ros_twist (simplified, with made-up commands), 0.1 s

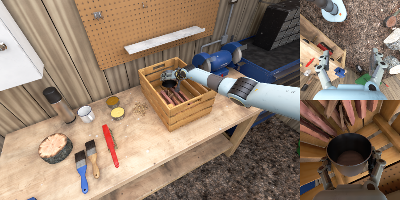R 569 -780 118, 59 -45 -67, 80 43 42, 96. L 268 331 498, 0 0 -100, 0 100 0, 104. Camera 360 35 771, 29 -64 -71, -94 -33 -9

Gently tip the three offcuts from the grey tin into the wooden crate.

right_twist: {linear: {x: -0.002, y: -0.025, z: -0.004}, angular: {x: -0.44, y: 0.16, z: 0.18}}
right_gripper: {position: 0.079}
left_twist: {linear: {x: 0.000, y: 0.000, z: 0.000}, angular: {x: 0.00, y: 0.00, z: 0.00}}
left_gripper: {position: 0.104}
